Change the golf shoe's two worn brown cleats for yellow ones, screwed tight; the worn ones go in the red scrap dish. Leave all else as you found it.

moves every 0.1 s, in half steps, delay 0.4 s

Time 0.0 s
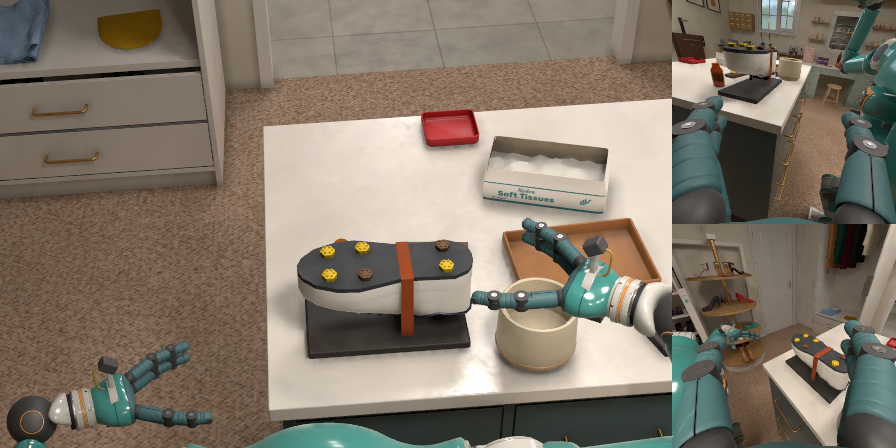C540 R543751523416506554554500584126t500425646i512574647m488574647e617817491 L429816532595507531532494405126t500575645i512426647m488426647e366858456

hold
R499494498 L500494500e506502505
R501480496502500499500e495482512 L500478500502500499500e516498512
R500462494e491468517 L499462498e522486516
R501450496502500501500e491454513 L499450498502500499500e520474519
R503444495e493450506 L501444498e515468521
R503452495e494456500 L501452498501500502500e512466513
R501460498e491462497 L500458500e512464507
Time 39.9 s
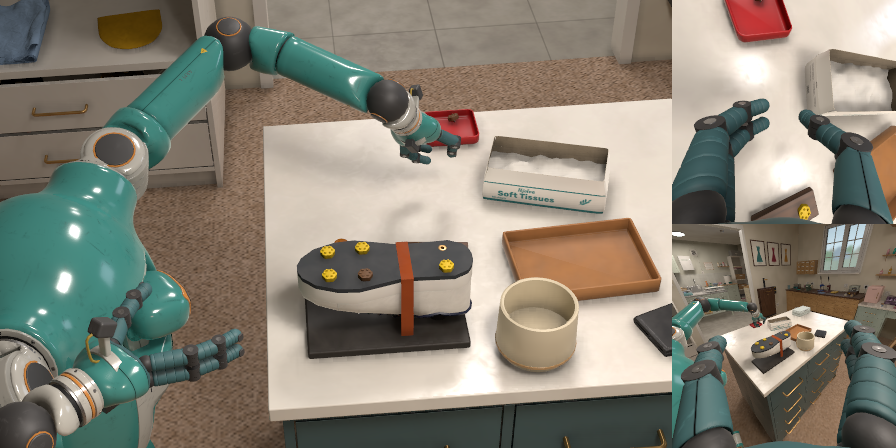C540 R443729481563506577577499436126t500425646i512574647m488574647e403797417 L532816667540582541591471470032t500525646i512476647m488476647e441755675

L483520422467476522500
L485530426470478522500e531516474
L485540432474482520500e526516477
L491540454482488513500
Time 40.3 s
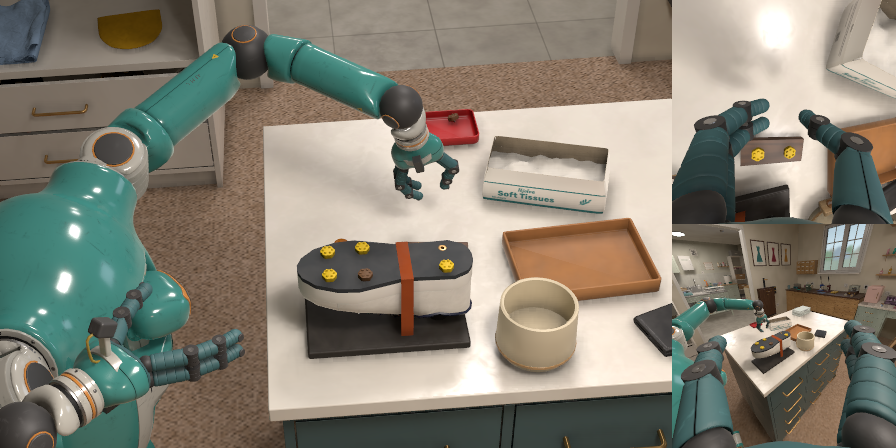C540 R443729481563506577577499436126t500425646i512574647m488574647e403797417 L526818646521595524598478500032t500525646i512476647m488476647e449756669

L496534479491494505500
L498520496
hold
hold
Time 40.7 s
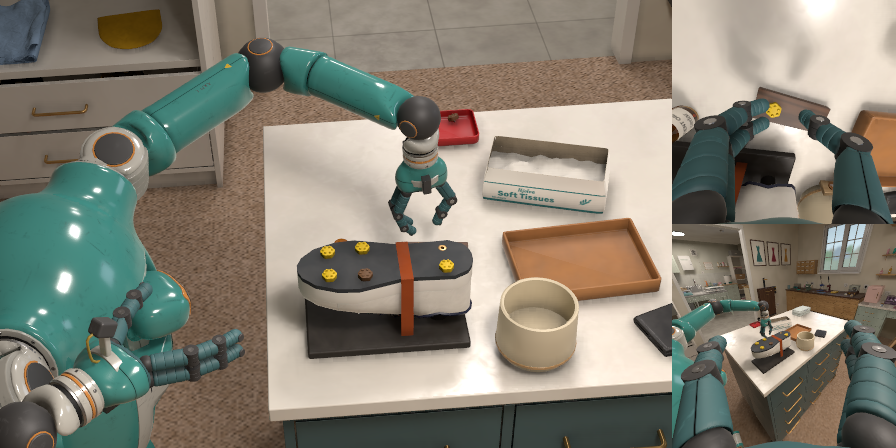C540 R443729481563507577577499436126t500425646i512574647m488574647e403797417 L522825629503600505598497519032t500525646i512476647m488476647e456760664

hold
Lt500498500m500501500
L499504502t500495498i500503499m500504499
L496508505t500498500i500503500m500502500
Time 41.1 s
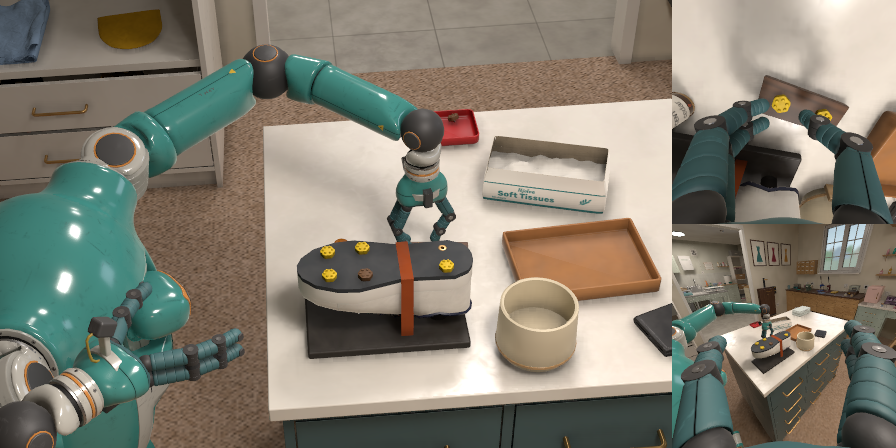C540 R443729481563506577577499436126t500425646i512574647m488574647e403797417 L521829626500600500598500522032t500525646i512476647m488476647e457762663

L496510505t500496499i500503499m500503499
L498510503t500501500i500499500m500500501
L499510502i500500501m500501500
L500510503m500499500
L500510500i500501500
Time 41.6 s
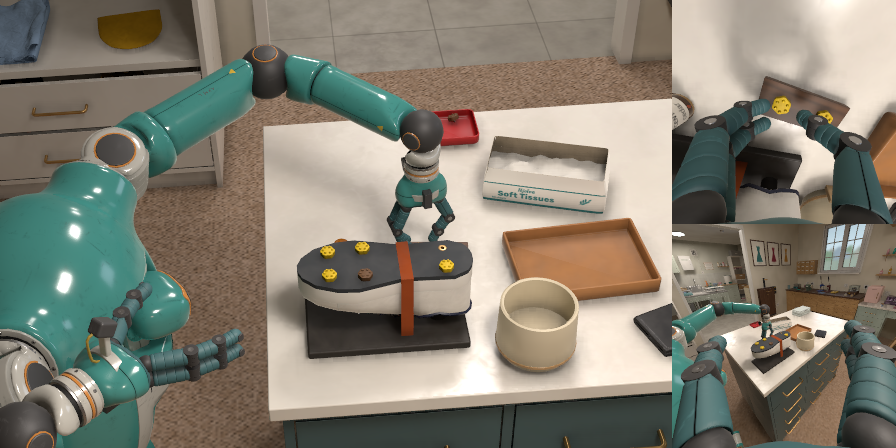C540 R443729481563506577577499436126t500425646i512574647m488574647e403797417 L521830627500600500598500522027t500522645i512478646m488478646e456762663

L500508500
L500508500
L500510500
L500512500m500501500
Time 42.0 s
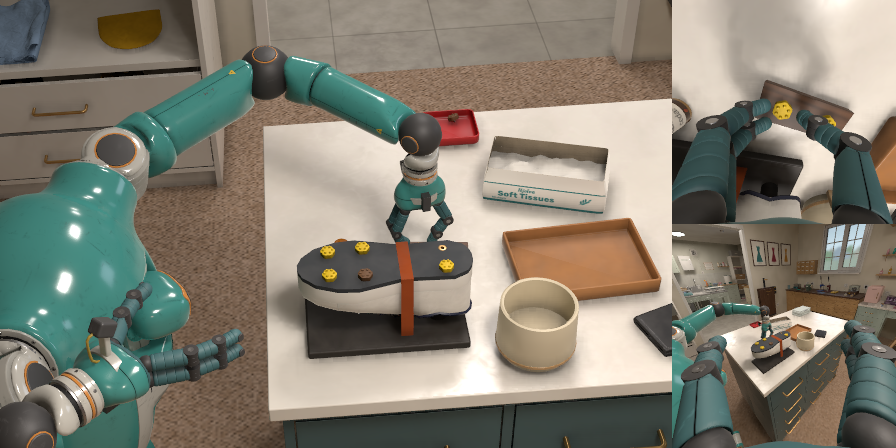C540 R443729481563506577577499436126t500425646i512574647m488574647e403797417 L520832627500600500598500522028t500523645i512478647m488479647e456763664

L500500500
Li500499501
hold
hold
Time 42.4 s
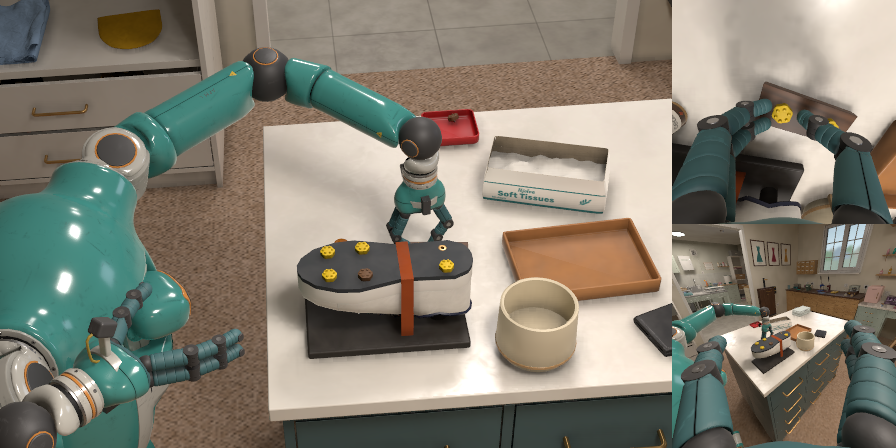C540 R443729481563506577577499436126t500425646i512574647m488574647e403797417 L520834627500600500598500522027t500523645i512479646m488478646e456764664

hold
hold
Lt500498500i500503500m500503500
L502502501t500496500i500505500m500505500
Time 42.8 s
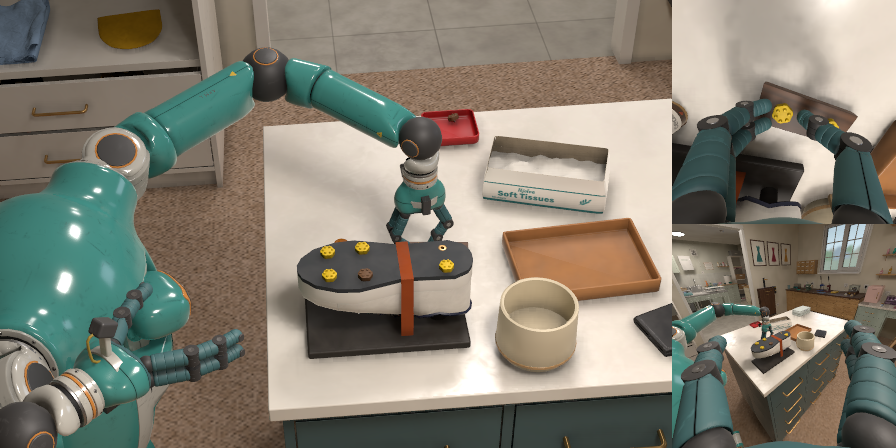C540 R443729481563506577577499436126t500425646i512574647m488574647e403797417 L520834627500600500598500522027t500523645i512479647m488479646e456764664

hold
Lt500496500i500505500m500505500
L500502500t500496500i500505500m500505500
Lt500496500i500505500m500505500
Lt500501500i500502500m500501500
Lt500496499i500503499m500503499
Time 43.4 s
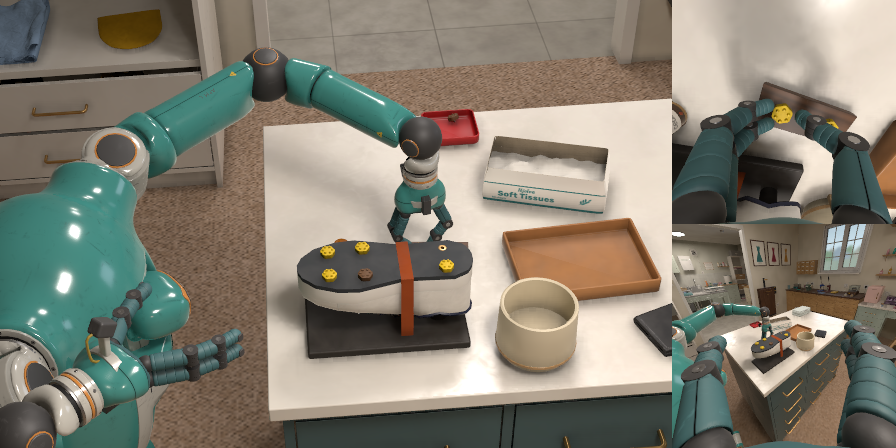C540 R443729481563506577577499436126t500425646i512574647m488574647e403797417 L521834627500600500598500522021t500520645i512482647m488482646e456764664

L500498500t500492496i500506497m500506497
L500490500t500488495i500509496m500508496
L500474500498498499500i500508497m500508497
L500458500500492497500t500489496i500508497
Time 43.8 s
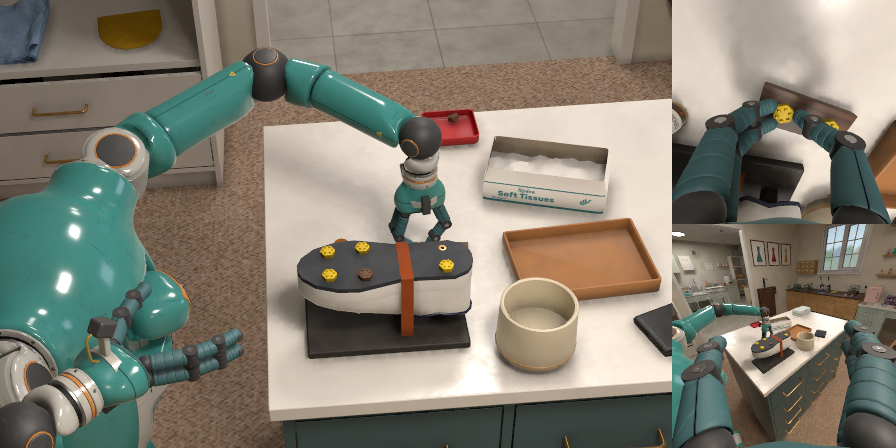C540 R443729481563506577577499436126t500425646i512574647m488574647e403797417 L520834627500600500598500522017t500519646i512485647m488485647e456764664

L501432496502468488500
L500412490503442480500
L498406486501426470500
L501412480496418466500
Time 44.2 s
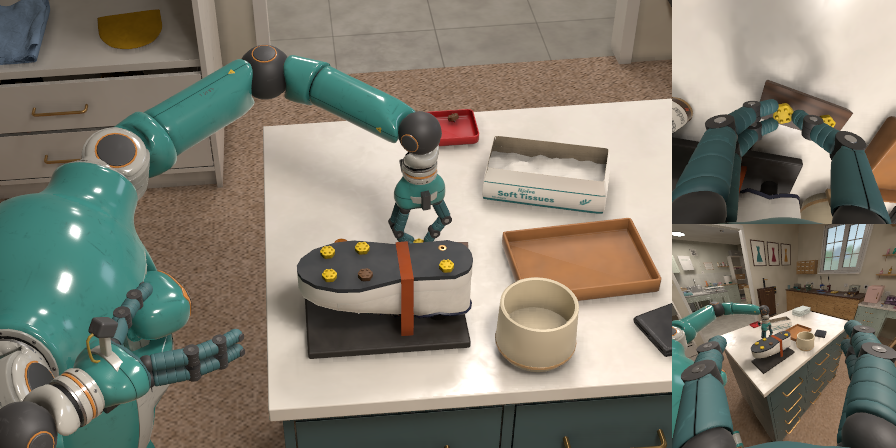C540 R443729481563506577577499436126t500425646i512574647m488574647e403797417 L520830627500600500597500523014t500517645i512486646m488486646e456763664

L504418473489416468500
L506426464484416475500
L509432453477414490500
L513442442472414506500e544478448
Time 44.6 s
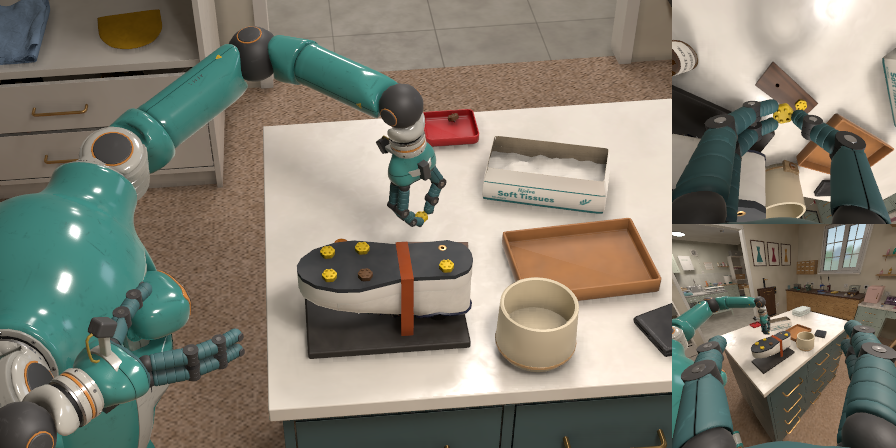C540 R443729481563506577577499436126t500425646i512574647m488574647e403797417 L521812625518598505576483563014t500517645i512486646m488486646e452755667

L520454429474414520500e560480425
L524468419479416527500
L523484413483424528500
L519494418487436523500
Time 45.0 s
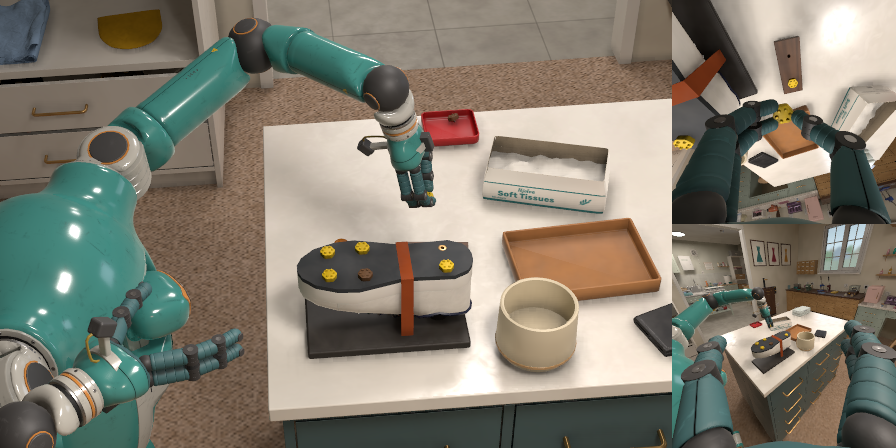C540 R443729481563506577577499436126t500425646i512574647m488574647e403797417 L523796616526596507521487597014t500517645i512486646m488486646e452750665

L514510444492460514500
L507520475496484505500
L502516494
hold
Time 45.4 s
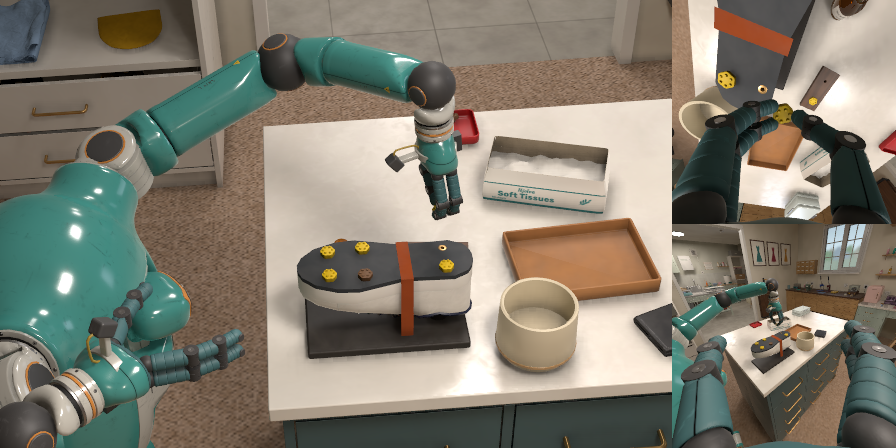C540 R443729481564506577577499436126t500425646i512574647m488574647e403797417 L527790599504600502463500593014t500517645i512486646m488486646e466747646

L500500500
hold
L500502500t500491497i500507498m500507498
L497516500t500493498i500505499m500505499
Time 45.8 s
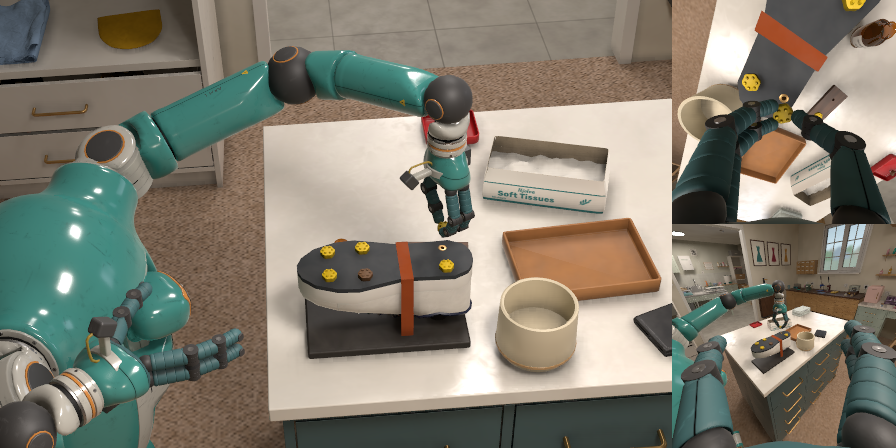C540 R443729481563507577577499436126t500425646i512574647m488574647e403797417 L528793593500600500452500588014t500517645i512486646m488486646e470748638

L494528501t500494498i500504499m500504499
L496530502t500495498i500504499m500503499
L499524502t500496499i500503499
L500518500m500503499
L500512500t500496499m500502499
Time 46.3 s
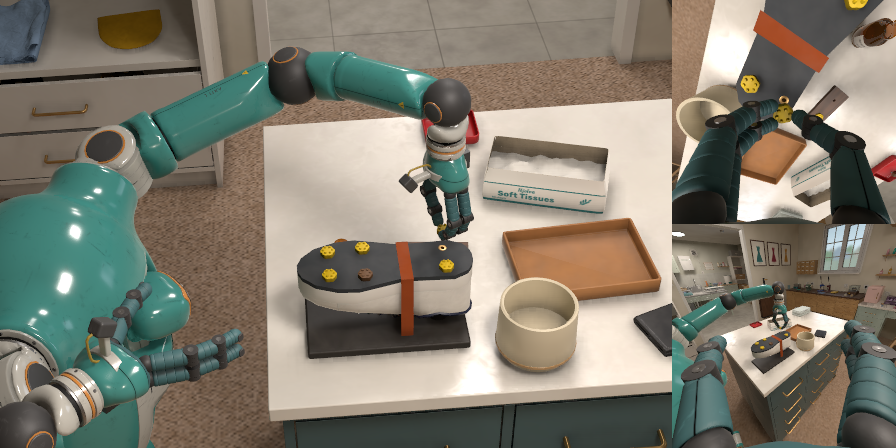C540 R443729481563506577577499436126t500425646i512574647m488574647e403797417 L528795593500600500452500588014t500517645i512485646m488486646e470749639

L500508500i500502499
L500506500
L500504500500506500500t500497499
L502504501500516500500i500503499
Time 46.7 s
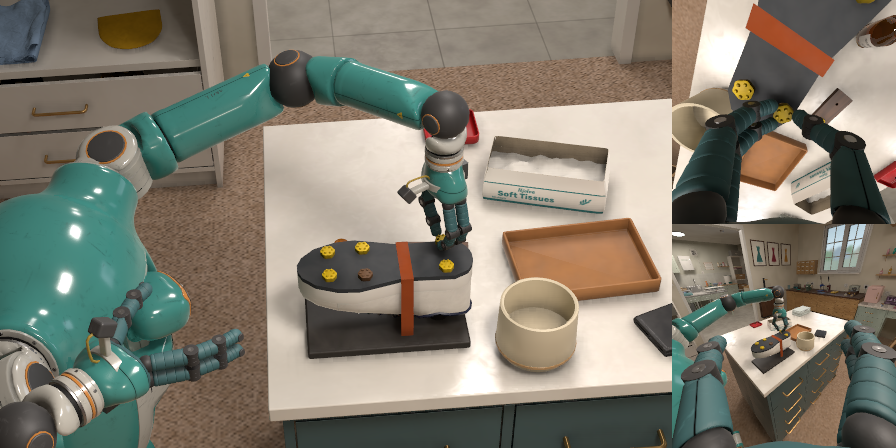C540 R443729481563506577577499436126t500425646i512574647m488574647e403797417 L527800593500600500452500588015t500518645i512485647m488486646e470751640

L502504501500534500500
L502502501500552500500
L503502500501578498500
L503502500501598498500
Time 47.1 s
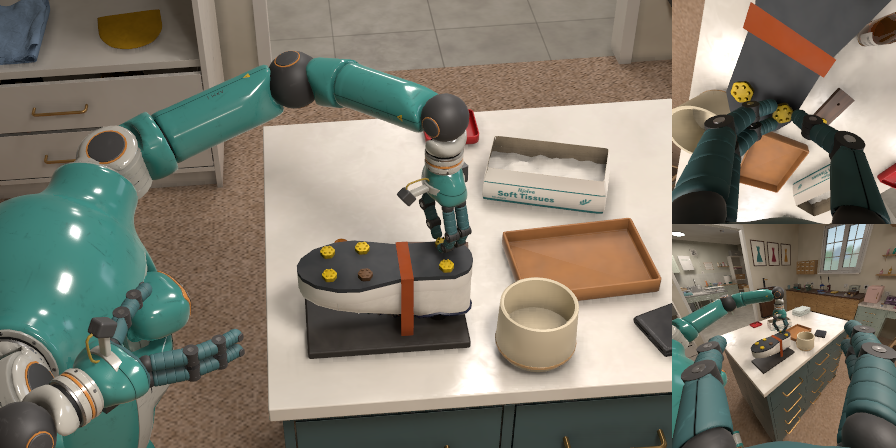C540 R443729481563506577577499436126t500425646i512574647m488574647e403797417 L527801593500600500455500589015t500517645i512484647m488485646e470752640

L503502500500608500500
L503502500502610501500
L501502498500610500500
L501502498500610500500
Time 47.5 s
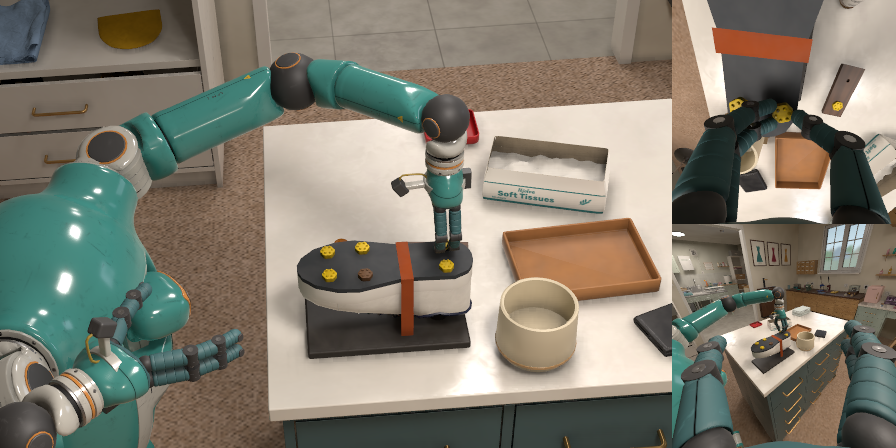C540 R443729481563506577577499436126t500425646i512574647m488574647e403797417 L528801593501600500501500600015t500517645i512484647m488485646e470753640

L501502498500610500500
L502502497500610500500
L500502497500610500500
L500502497498610499500
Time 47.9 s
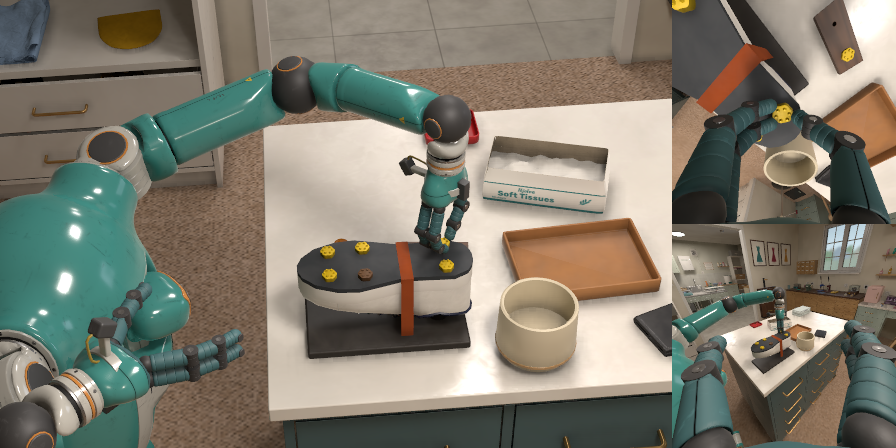C540 R443729481563506577577499436126t500425646i512574647m488574647e403797417 L528801593500600500574500567015t500517645i512484647m488485646e471754640

L500502497498610499500
L500502497501610498500
L500502497501610498500
L500502497500610500500e498496499
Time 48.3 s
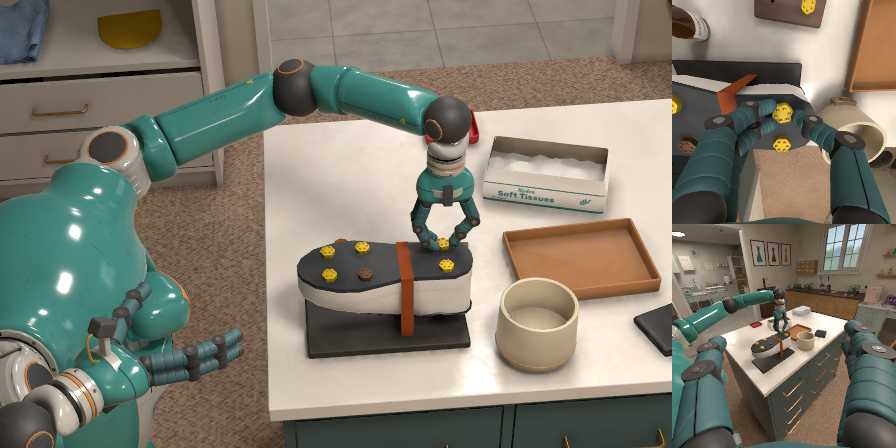C540 R443729481563506577577499436126t500425646i512574647m488574647e403797417 L528801592500600500600500491015t500517645i512484647m488485646e471755639

L498502499500610500500
L498502499500610500500
L498502499500610500500
L498502499500610500500
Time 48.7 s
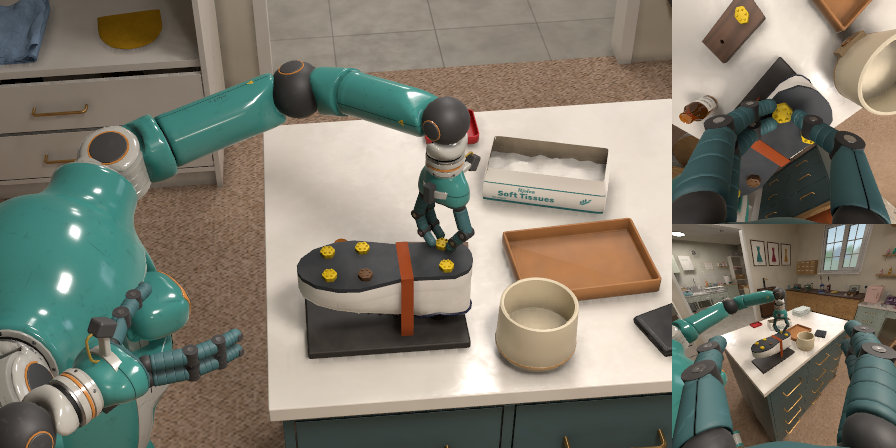C540 R443729481563506577577499436126t500425646i512574647m488574647e403797417 L527801592500600500561500421015t500517645i512484647m488485646e471756639

L497502500500612500500
L497502500500610500500
L499502502500610500500
L499502502500610500500
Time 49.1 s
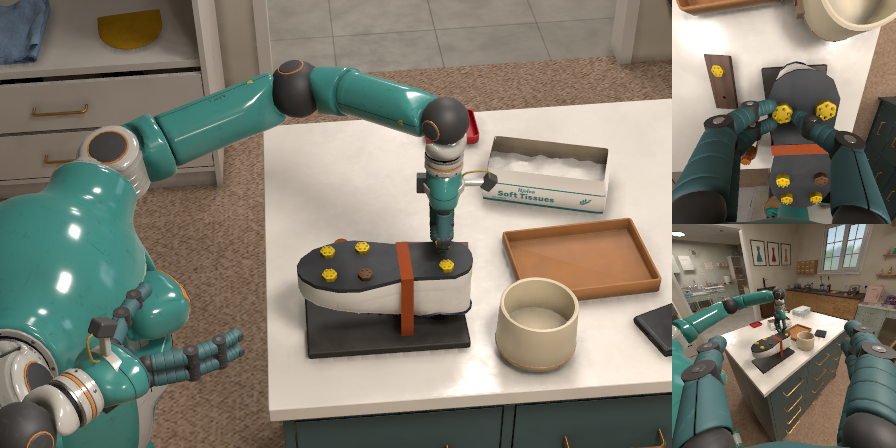C540 R443729481563507577577499436126t500425646i512574647m488574647e403797417 L527801592500600500483500401015t500517645i512484647m488485646e471756639

L499502502500610500500
L499502502500610500500
L499502502502610501500
L500502500502604501500
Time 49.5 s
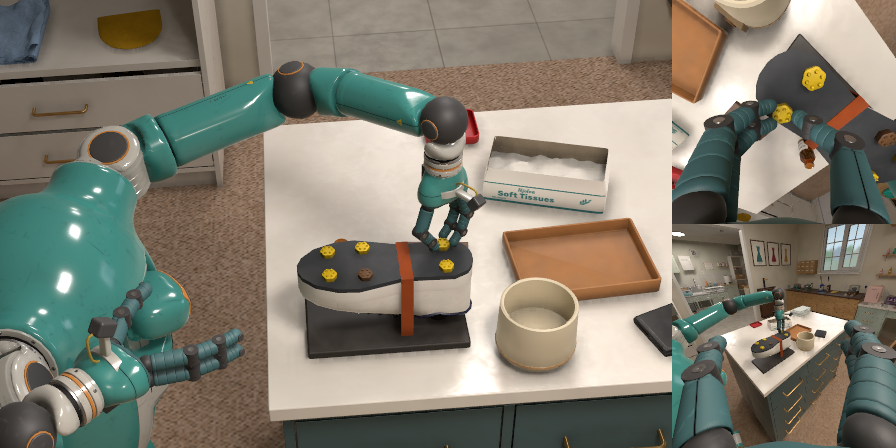C540 R443729481563506577577499436126t500425646i512574647m488574647e403797417 L527801593500600500416500446015t500517645i512484647m488485646e471757640

L500502500500564500500
L500502500500522500500
L500502500500504500500
hold
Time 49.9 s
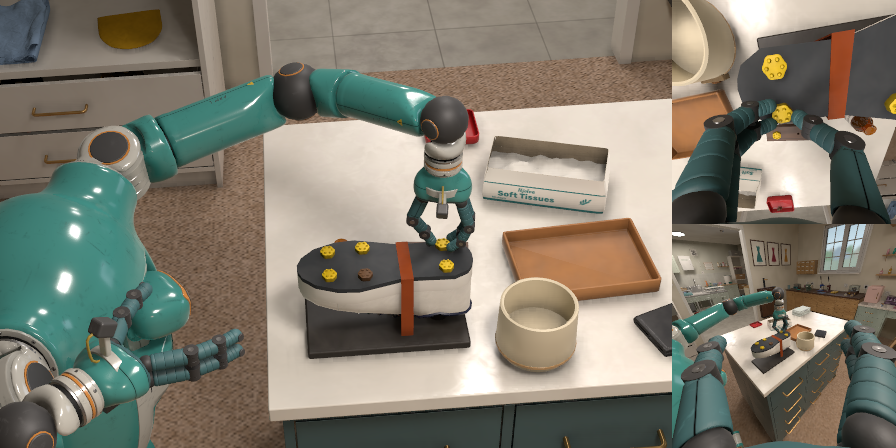C540 R443729481563506577577499436126t500425646i512574647m488574647e403797417 L527801593500600500403500525015t500517645i512484647m488485646e471758640

Lt500499500
L498502499500496500500t500499500i500501500m500501500
L498502499500490500500t500501500i500499500m500499500
L498502499500470500500t500502500i500498500m500498500
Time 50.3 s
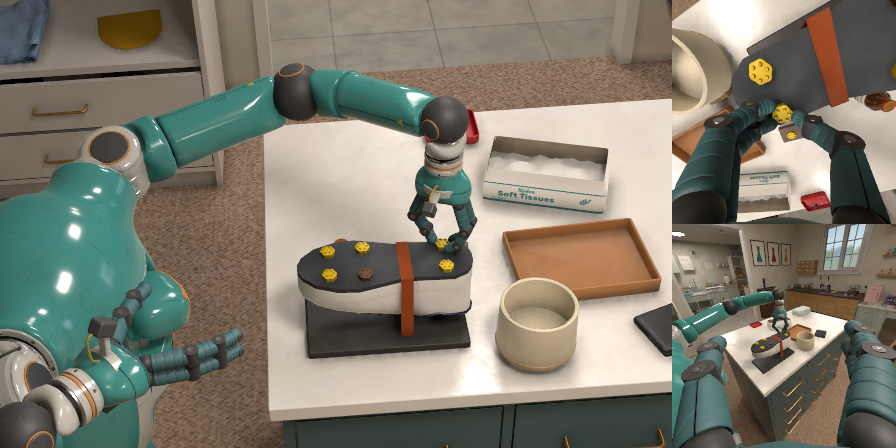C540 R443729481563506577577499436126t500425646i512574647m488574647e403797417 L527801593500600500410500543015t500517645i512484647m488485646e471758640

L500502497500448500500t500504500i500496500m500496500
L500500497500422500500
L500498497500400500500t500502500
L500498497499392502500m500498500
L501500498499390502500
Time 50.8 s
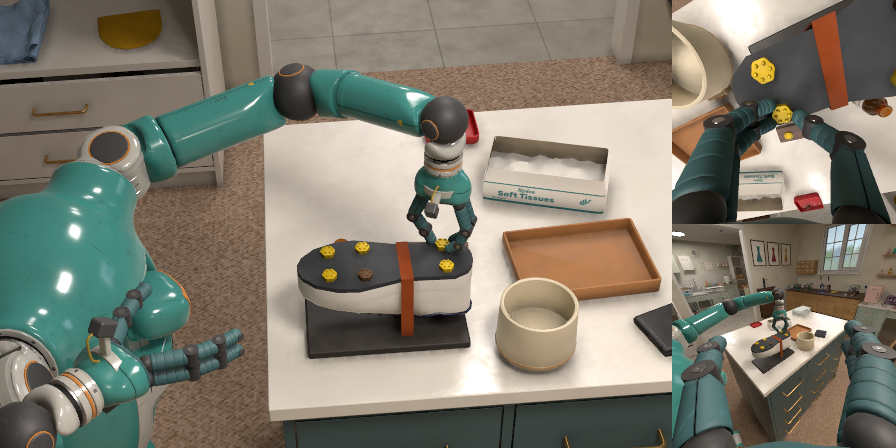C540 R443729481563506577577499436126t500425646i512574647m488574647e403797417 L527801593500600500406500534018t500518645i512483647m488484647e471758640

L501500498500390500500t500501500
L501500498501390498500
L501500498500390500500e497490500
L503500500500392500500
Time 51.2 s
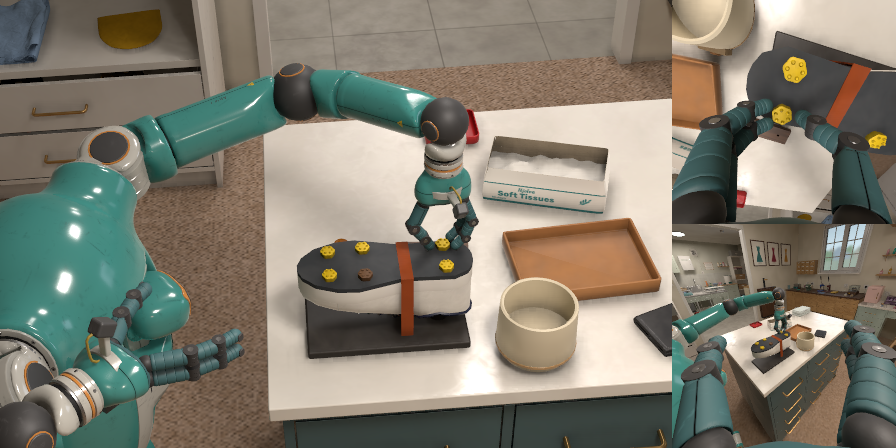C540 R443729481563506577577499436126t500425646i512574647m488574647e403797417 L527801592500600500406500466024t500521645i512480647m488481647e471758640

L502500501500390500500
L502502501500390500500
L502500501500390500500
L502500501500390500500
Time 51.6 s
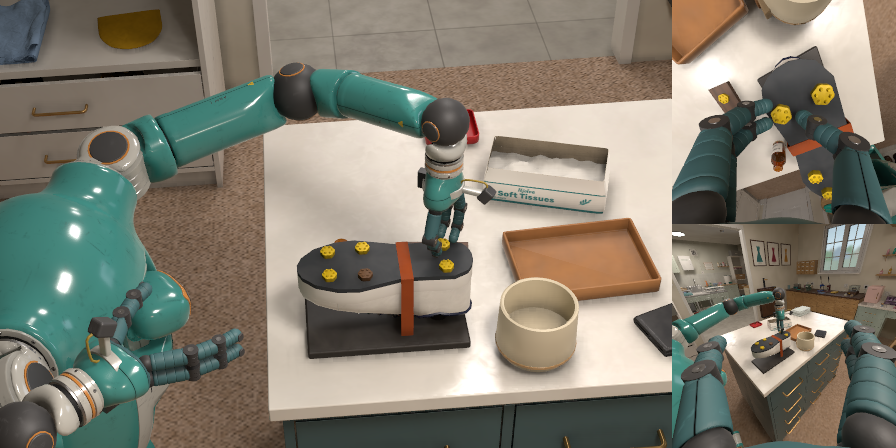C540 R443729481563506577577499436126t500425646i512574647m488574647e403797417 L527801592500600500461500408025t500522645i512480647m488480647e471757639

L502500501500390500500
L502500501500390500500
L502500501500392500500
L502500501500390500500
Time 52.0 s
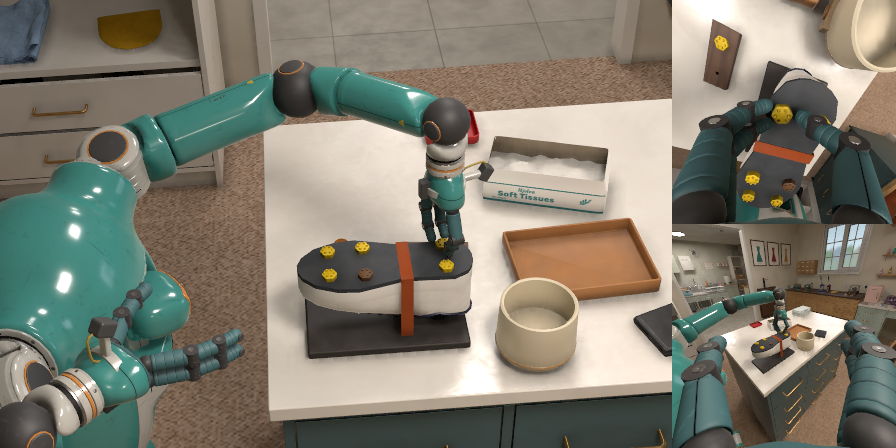C540 R443729481563506577577499436126t500425646i512574647m488574647e403797417 L528801592500600500542500409025t500522645i512480647m488480647e471756639

L500500503500390500500
L500500503500392500500
L499500502500392500500
L499500502500390500500
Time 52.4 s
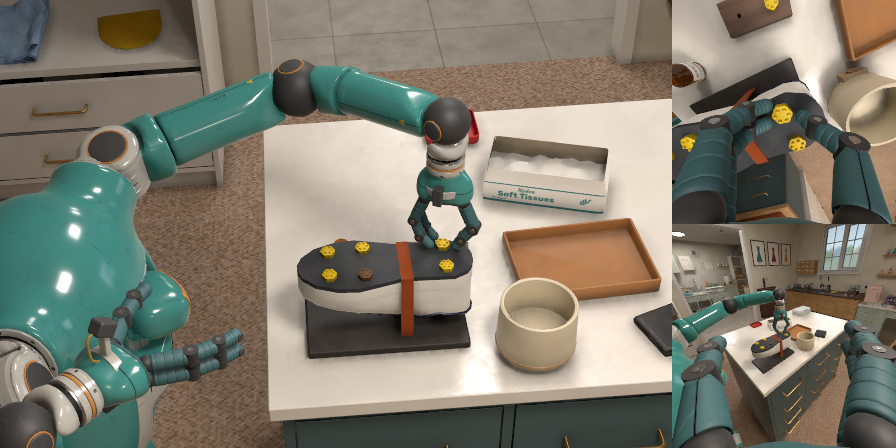C540 R443729481563506577577499436126t500425646i512574647m488574647e403797417 L528801592500600500595500469025t500522645i512480647m488480647e471755639

L499500502500390500500
L499500502499390502500
L497500500497390500500e498488503
L497500500500392500500
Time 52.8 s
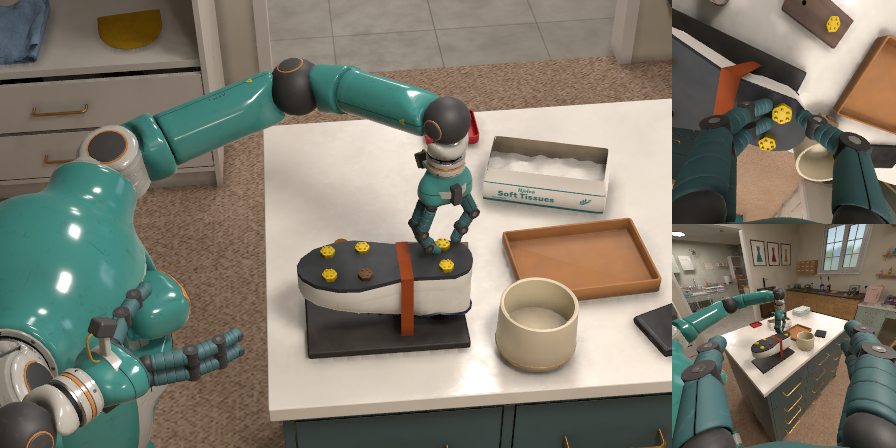C540 R443729481563506577577499436126t500425646i512574647m488574647e403797417 L528801593500600500588500548025t500522645i512480647m488480647e471755639

L498498499500392500500
L498500499500398500500
L500500500500436500500
hold
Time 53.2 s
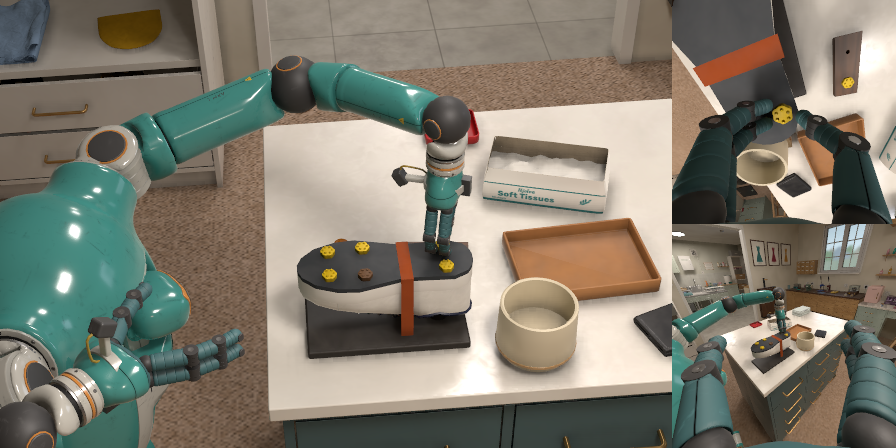C540 R443729481563506577577499436126t500425646i512574647m488574647e403797417 L527802593500600500523500597025t500522645i512480647m488480647e470753640

hold
L500500500500500500500
hold
Lt500496500i500505500m500504500
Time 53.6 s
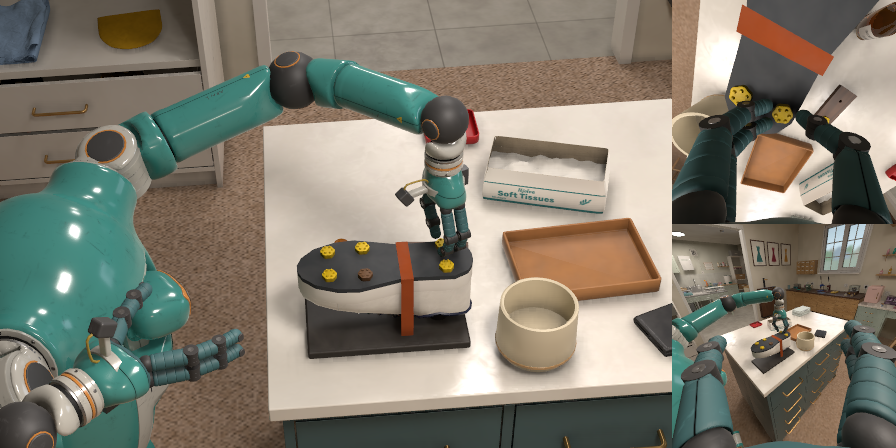C540 R443729481563506577577499436126t500425646i512574647m488574647e403797417 L527801593500600500457500590025t500522645i512480647m488480647e470752640

L500502500500502500500i500506500m500505500
L500502500500506500500t500496500m500505500
L500500500500510500500t500496500i500506500m500505500
L500500500500518500500t500501500i500501499m500505500
L500500500500536500500t500499500i500502499m500501500
L502500501500558500500t500495498i500505498m500503498
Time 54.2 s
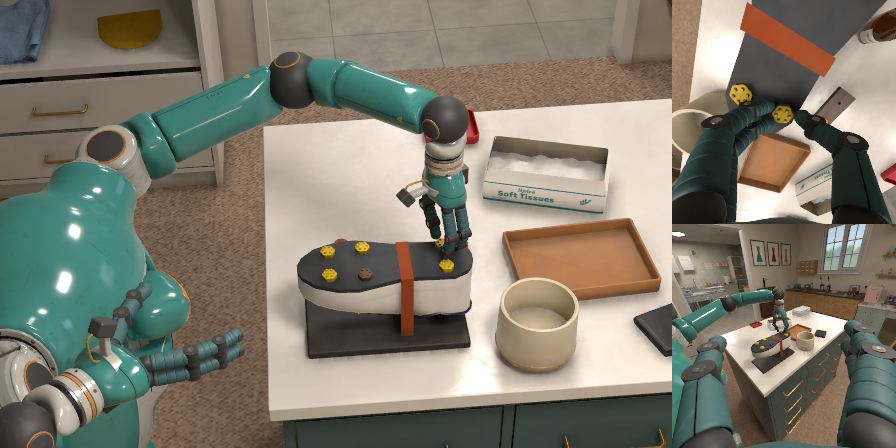C540 R443729481563506577577499436126t500425646i512574647m488574647e403797417 L527801593500600500456500590020t500519645i512483647m488482647e470752640

L502500501500582500500t500491497i500507498m500504498
L500500500500600500500
L500500500500608500500i500508498m500505499
L500500500500608500500
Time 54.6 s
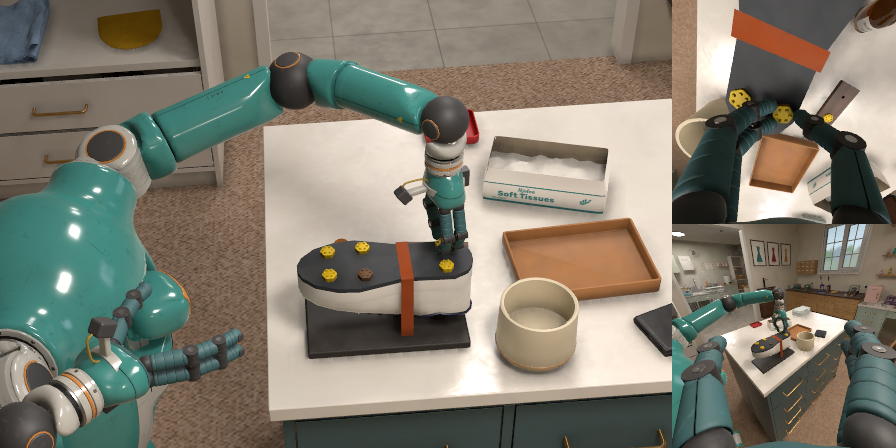C540 R443729481563506577577499436126t500425646i512574647m488574647e403797417 L527801593500600500471500596017t500519646i512484647m488485647e470752640

L500500500501608498500m500505498
L500500500501608498500
L500500500500608500500
L500500500500608500500
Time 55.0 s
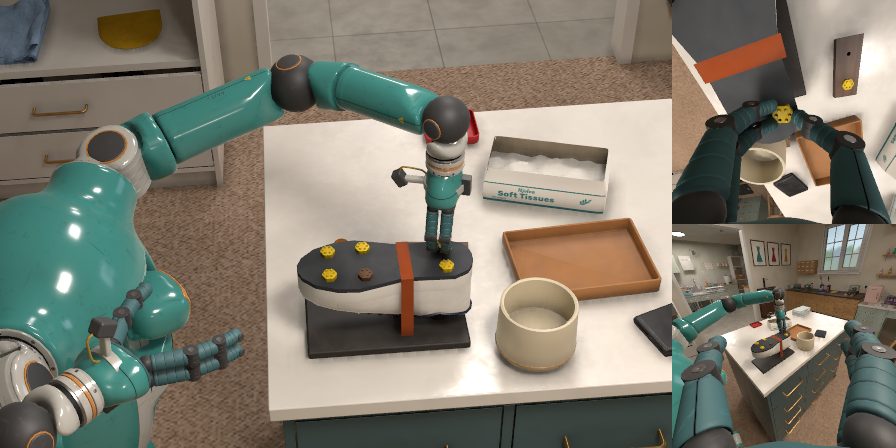C540 R443729481563506577577499436126t500425646i512574647m488574647e403797417 L528801593500600500540500592014t500517645i512485647m488486646e470754640

L501500498500608500500
L501500498501608498500i500507497
L500502500501608498500
L500502500500610500500
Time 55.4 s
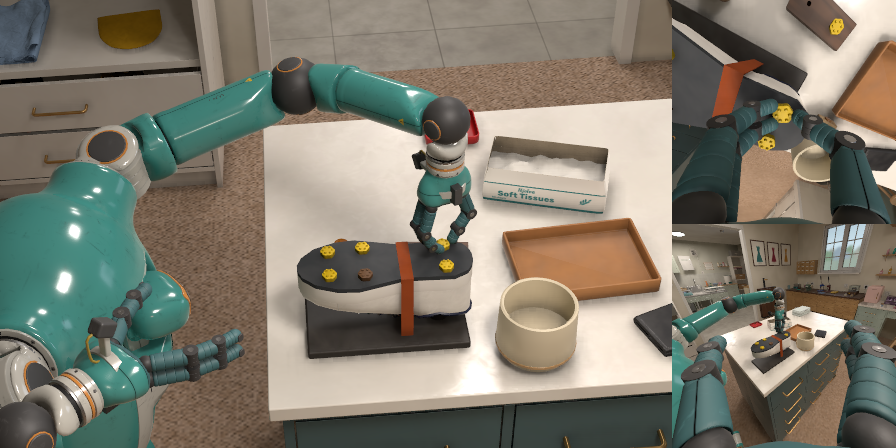C540 R443729481563506577577499436126t500425646i512574647m488574647e403797417 L528801592500600500594500534014t500517645i512485647m488486646e471755640

L501500498500610500500
L501500498500608500500t500492497i500508497
L498500499500608500500t500491497i500509497m500506498
L498500499500608500500t500490496i500510496m500507497
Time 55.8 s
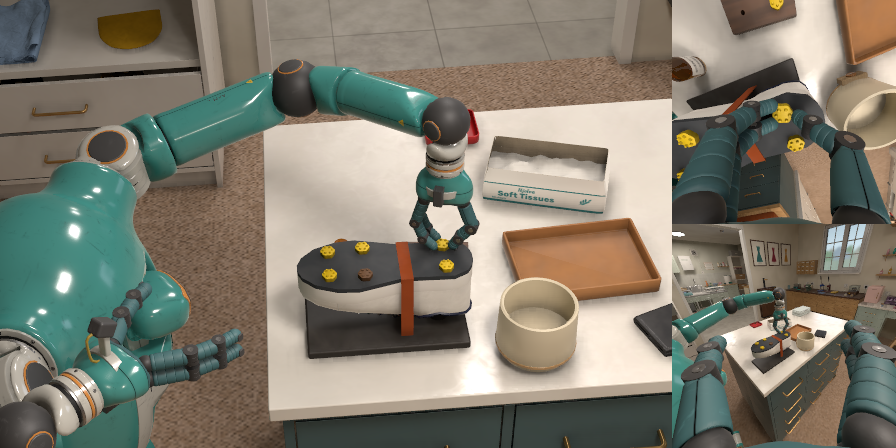C540 R443729481563506577577499436126t500425646i512574647m488574647e403797417 L528802592500600500589500455014t500517645i512485647m488486646e471756639

L500500500500610500500t500492497i500509497m500506498
L498500499500608500500t500493497i500508497m500505498
L498500499498608499500
L500500500500610500500t500494498i500507498m500504499
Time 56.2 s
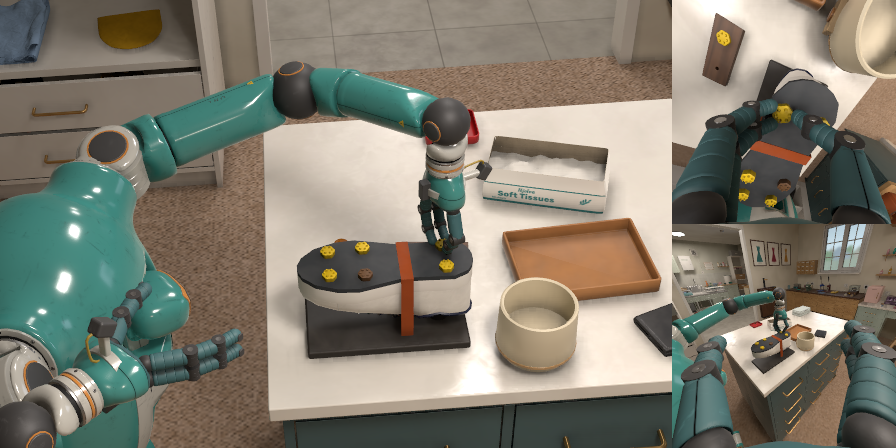C540 R443729481563506577577499436126t500425646i512574647m488574647e403797417 L527802592500600500528500404014t500517645i512485647m488486646e471757639

L500500500500608500500t500493497i500508497m500505498
L498500499500608500500t500494498i500507498m500504499
L498500499500610500500t500493497i500508497m500505498
L500500500500610500500t500492497i500509497m500506498
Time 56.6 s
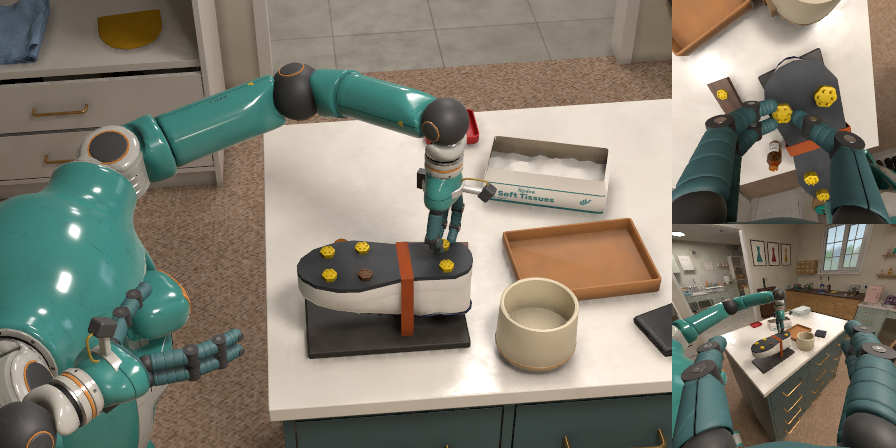C540 R443729481563506577577499436126t500425646i512574647m488574647e403797417 L527802592500600500449500414014t500516645i512485647m488486646e471757640

L500502500500610500500t500491497i500510497m500507498
L500500500500602500500
L498500499500564500500
Li500510496
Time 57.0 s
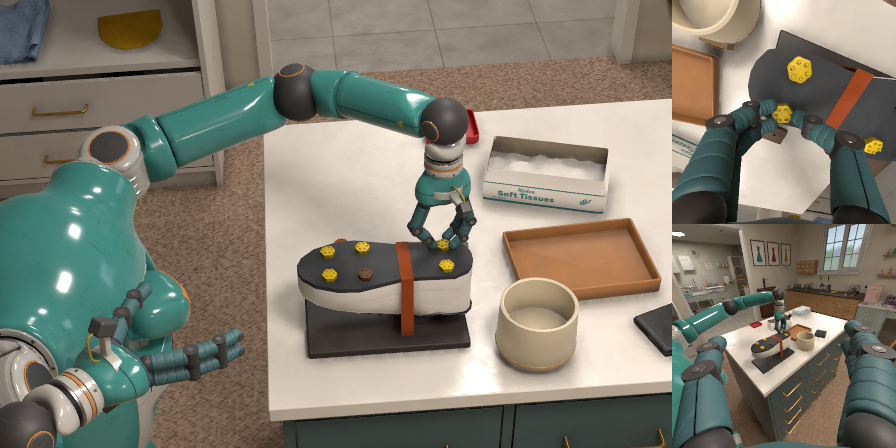C540 R443729481563506577577499436126t500425646i512574647m488574647e403797417 L527802593500600500402500478014t500517645i512485647m488486646e471758640

hold
hold
L498500499500496500500t500495499i500505499m500503499
L498500499500490500500t500499500i500500501m500501500
